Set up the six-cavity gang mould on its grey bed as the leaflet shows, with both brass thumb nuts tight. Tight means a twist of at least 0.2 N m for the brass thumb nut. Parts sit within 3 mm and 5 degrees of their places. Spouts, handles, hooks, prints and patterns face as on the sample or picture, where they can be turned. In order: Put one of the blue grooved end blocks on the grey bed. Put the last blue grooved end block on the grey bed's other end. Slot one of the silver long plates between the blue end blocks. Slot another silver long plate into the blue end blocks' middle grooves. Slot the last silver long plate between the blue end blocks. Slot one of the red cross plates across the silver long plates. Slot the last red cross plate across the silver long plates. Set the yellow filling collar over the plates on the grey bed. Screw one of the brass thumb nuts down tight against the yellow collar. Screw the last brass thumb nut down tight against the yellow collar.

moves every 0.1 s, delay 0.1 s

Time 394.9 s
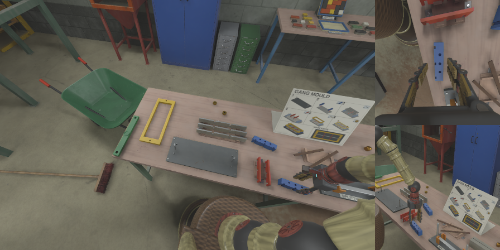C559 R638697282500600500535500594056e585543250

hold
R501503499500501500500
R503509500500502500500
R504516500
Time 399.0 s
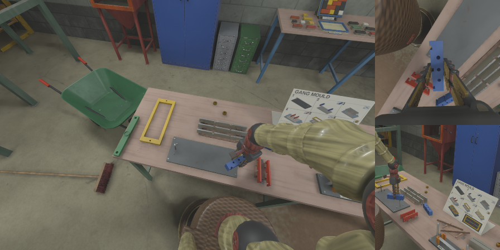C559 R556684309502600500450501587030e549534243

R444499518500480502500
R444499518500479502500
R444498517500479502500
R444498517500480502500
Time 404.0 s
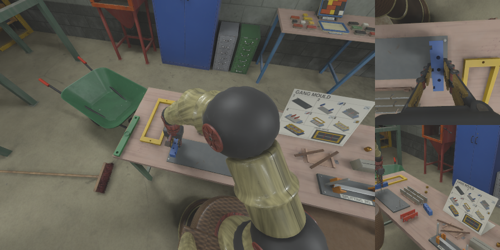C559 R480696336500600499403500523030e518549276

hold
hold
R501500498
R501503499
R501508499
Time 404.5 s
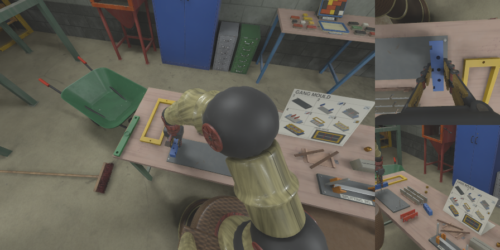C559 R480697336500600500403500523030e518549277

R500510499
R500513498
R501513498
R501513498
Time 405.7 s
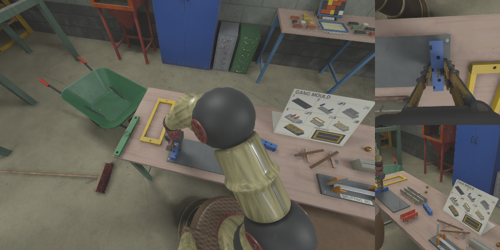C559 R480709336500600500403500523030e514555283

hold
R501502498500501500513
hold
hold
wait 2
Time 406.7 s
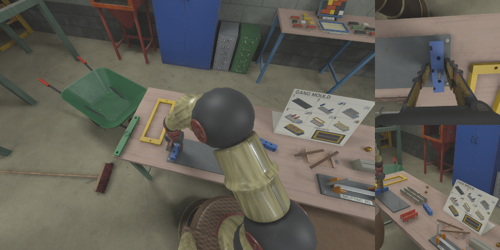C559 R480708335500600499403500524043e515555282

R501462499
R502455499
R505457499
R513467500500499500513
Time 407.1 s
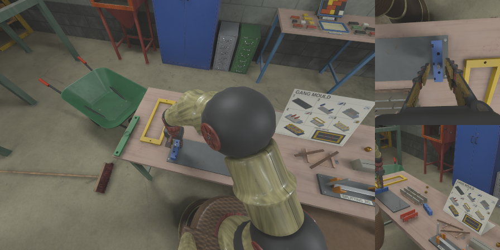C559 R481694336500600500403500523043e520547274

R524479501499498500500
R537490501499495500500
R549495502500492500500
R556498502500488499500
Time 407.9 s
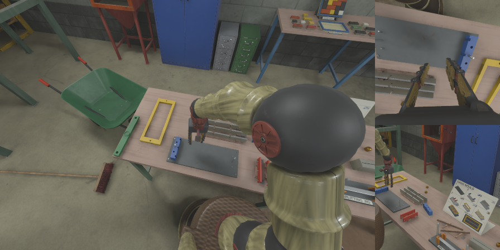C559 R515686338499600499400499496056e537541269

R558498502501482499500
R559499503500482499500
R559499503500482499500
R558499503500482498500
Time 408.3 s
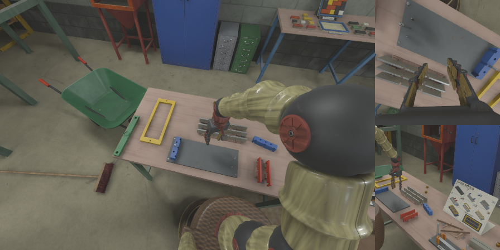C559 R539686340498600499405498470056e546541269

R558499502501481498500
R558499502501481499500
R559498502500482499500
R559498503500482499500
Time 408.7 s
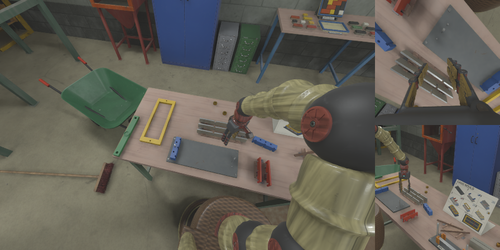C559 R562686341498600500416499446056e555541270

R559499503501482498500
R558499503501481498500
R558499503500481499500
R558499503500482499500
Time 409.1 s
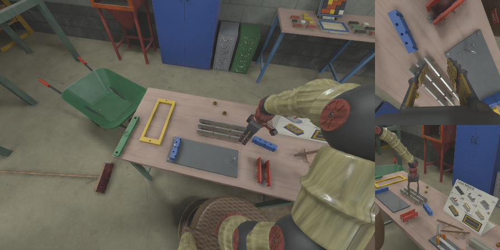C559 R586686343499600500433499426056e564543272

R559500503500484499500
R555501503501488499500
R548505502501492499500
R536512501500495498500
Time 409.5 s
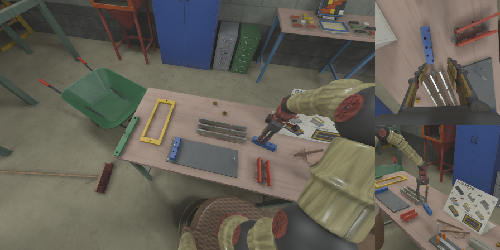C559 R608687344498600500449499414056e574547276

R523521501500498498500
R511523501
R504518500
R500509500
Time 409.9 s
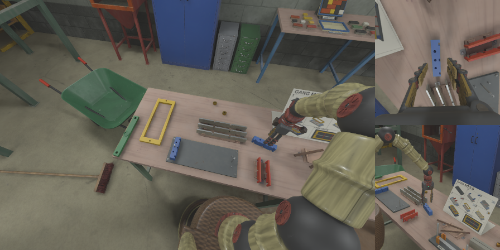C559 R617695344499600500451499413056e579552280

R499502499
hold
hold
hold
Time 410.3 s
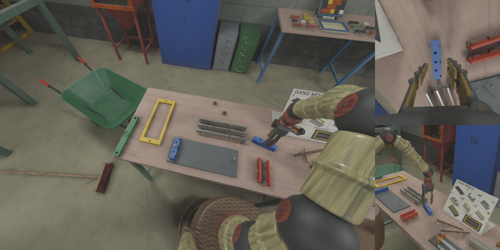C559 R617697344500600500451500413056e579553281

hold
hold
R499499499
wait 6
R500503500
R500509500
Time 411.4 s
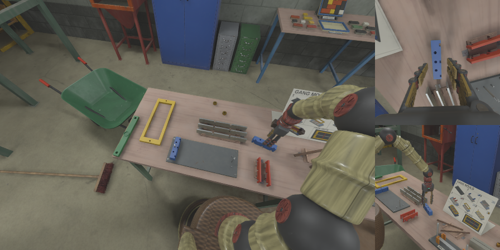C559 R617697345500600500451500413056e579553281

R500517500
R501521499
R501523499
R500521499500501499467
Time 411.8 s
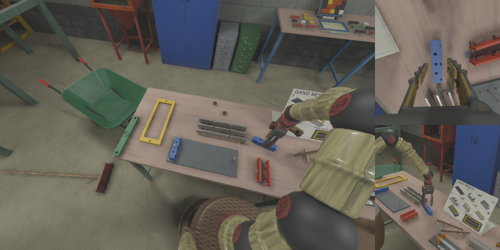C559 R617705345500600500451500413056e582558285

R499515499
R499508499
R499503499
hold
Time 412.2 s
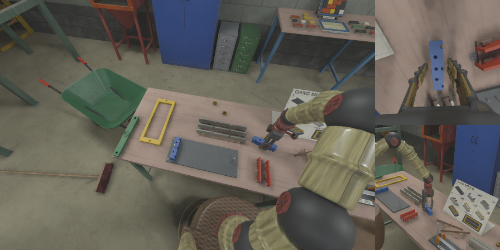C559 R617711345500600499451500413056e583561288

R500498499
R500498499500499500470
hold
hold
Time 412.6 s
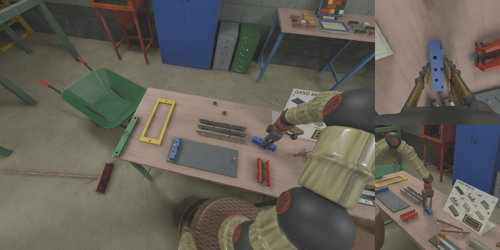C559 R617711345500600500451500413031e583561288

hold
hold
hold
hold
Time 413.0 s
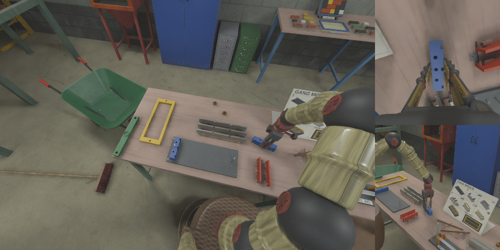C559 R617711345500600500451500413030e583561288

hold
R500491499
R500482499
R498466499
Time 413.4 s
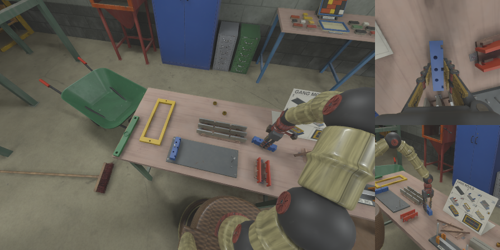C559 R617710344500600500451500413030e582559286

R494454496
R486448492501501500500
R477453487500504500500
R468465484500515500500
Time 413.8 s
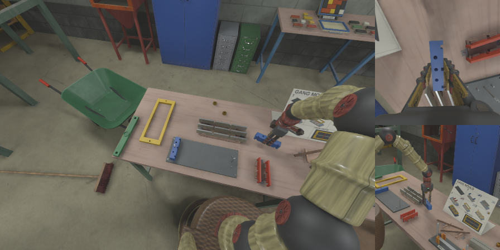C559 R613693342501600501450501413030e574548275

R462478482499527501500
R458489478499534501500
R455495476500535501500
R452497474500536501500
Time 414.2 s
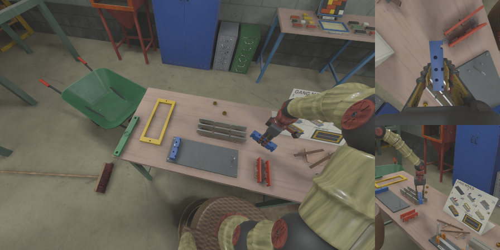C559 R598685335501600500422501438030e564541266

R452497474500536501500
R452498474500536501500
R453499474500535501500
R455498476500533502500
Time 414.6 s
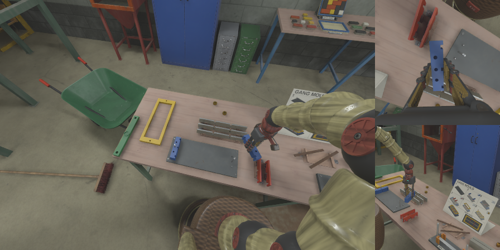C559 R579685325501600500401501485030e556537256

R458498478500530502500
R466499481500521501500
R474501484499512501500
R485503490
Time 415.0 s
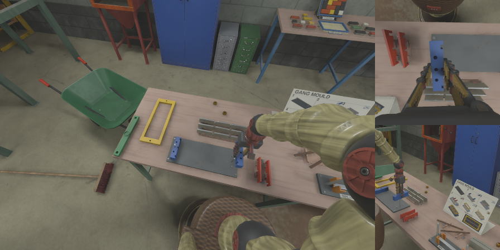C559 R563685317501600500402501521030e551536250

R493505496
R498504498500500501500
hold
hold
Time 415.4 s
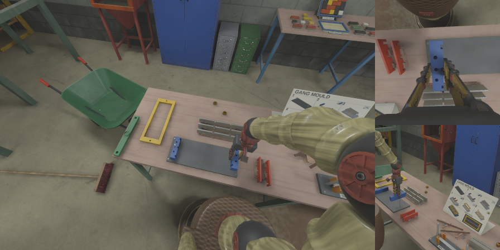C559 R560688315500600499403500523030e551536251

hold
hold
hold
R502498499
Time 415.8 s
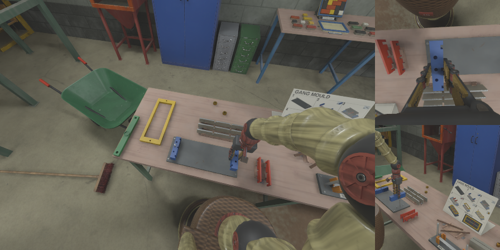C559 R560687315500600499403500523030e551536251

R502498499
hold
hold
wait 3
R505500502
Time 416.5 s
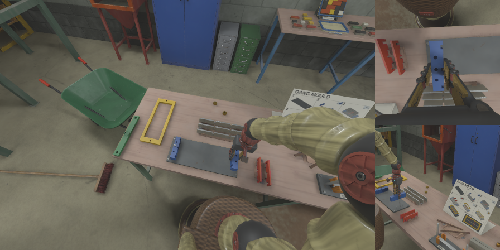C559 R560687315500600499403500523030e551536251

R509502505
R507502504
R503501502
R500501499
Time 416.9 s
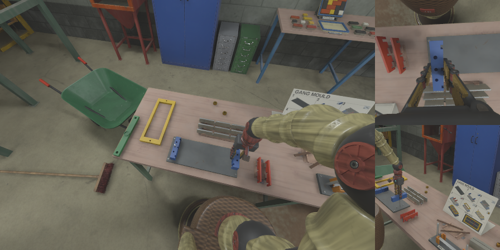C559 R562689317499600499403500523030e552537254

R500502498
R501503498
R501504499
R501504499
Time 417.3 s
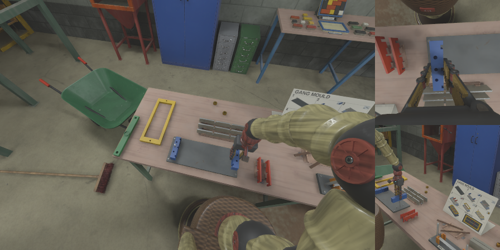C559 R562691317500600499403500523030e552538256

R500504499
R500505498
R500506498
R501505499
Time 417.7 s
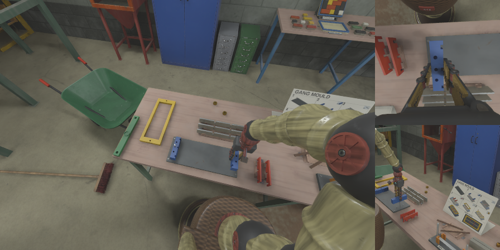C559 R562694317500600499403500523030e552539258

R501503499
hold
hold
hold
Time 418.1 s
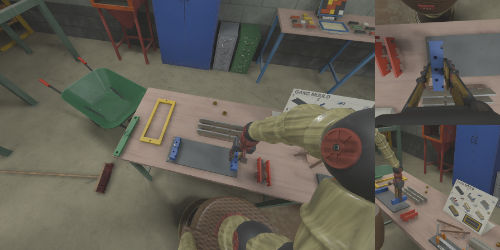C559 R562696317500600499403500523030e553540259

hold
R501501499
R501504499
R500508499
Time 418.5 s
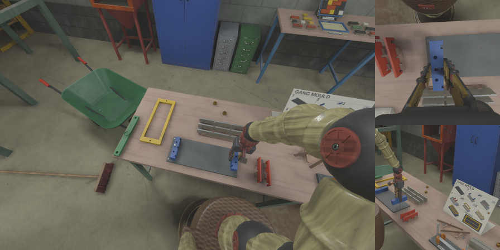C559 R562697317500600499403500523030e553540261

R500510499
R500512498
R501513498
R501513499
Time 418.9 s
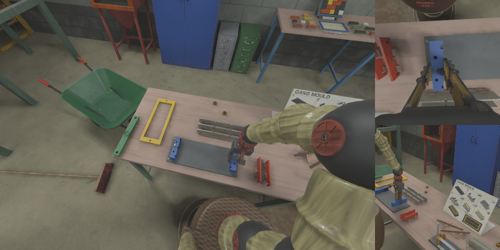C559 R562703317500600499403500523030e554543265

R501511499
R500508499
R500506498
R500505498
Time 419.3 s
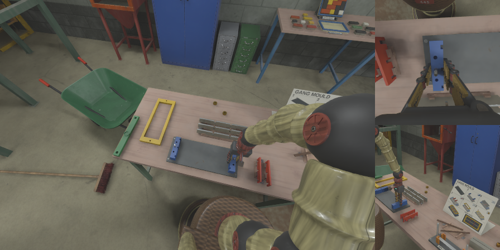C559 R562708317500600499403500523030e554545269

R501503498
R501501499
hold
hold
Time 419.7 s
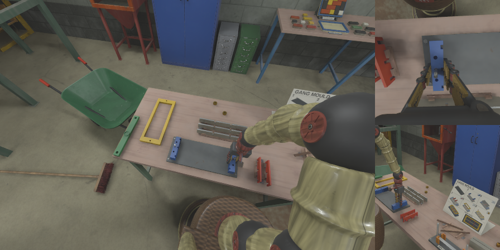C559 R562708317500600499403500523030e555546271

R501501499500500500513
hold
hold
R500501498
hold
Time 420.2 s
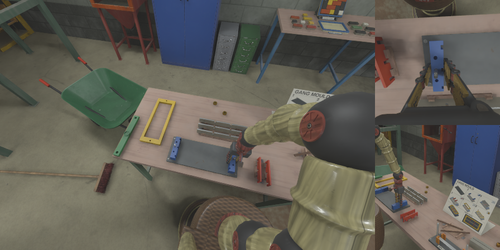C559 R562709317500600499403500523040e555546271

hold
R501494498
R501488499
R501477499
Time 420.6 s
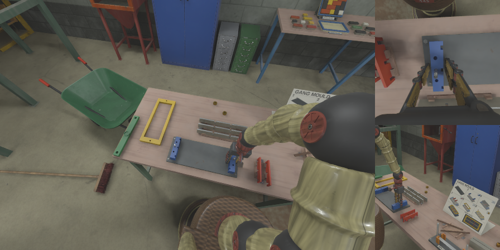C559 R562707317500600500403500523043e554545269

R501464499
R501459500
R500462502
R499474509500498500485
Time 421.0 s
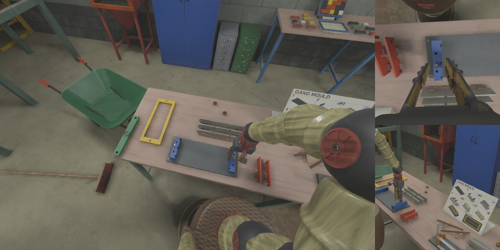C559 R562693317500600500403500523043e552539257

R499485520500494500500
R498494533499484500500
R497498544499470500500
R496499551501460500500
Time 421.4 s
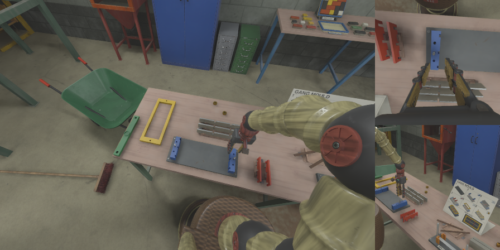C559 R561689330500600498400500500041e552540264

R496498552502456500500
R496498551501455500500
R496498552501455500500
R496499553501455501500
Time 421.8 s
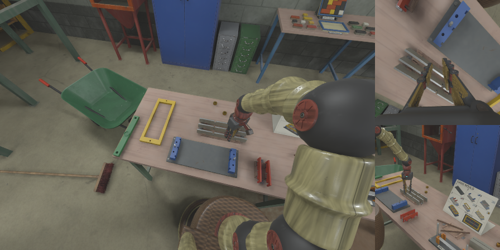C559 R559689352501600499420500440028e552546278

R496499553501455501500
R497498550502459500500
R497499544502466500500
R497503535502476500500
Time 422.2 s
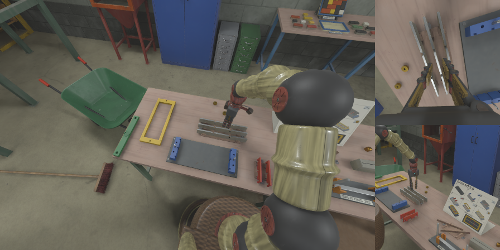C559 R557689372500600499466500406028e552553291

R498511525501487500500
R499515515
R500514506
R501508500
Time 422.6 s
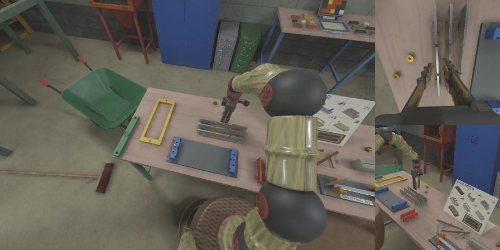C559 R556695380500600500477500403028e552559298

R501502497
hold
hold
hold
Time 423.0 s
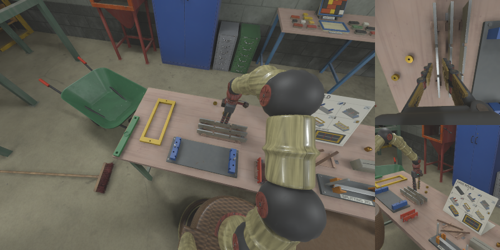C559 R556696380500600500477500403028e552559299

hold
hold
R501498499
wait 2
R500503498
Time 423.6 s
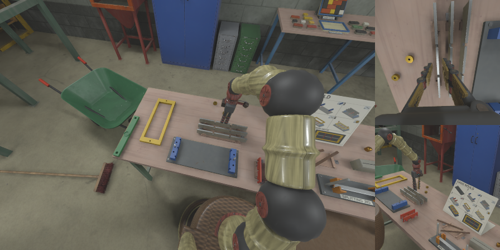C559 R556696380500600500476500403028e552559299

R500508498
R501515498500499500500
R501519499
R501521498
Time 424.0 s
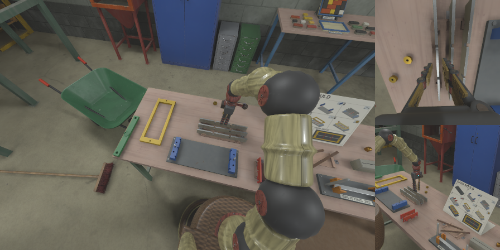C559 R556702380500600500477500403028e552562302

R500518499500500500479
R500513499
R500507499
R501502499
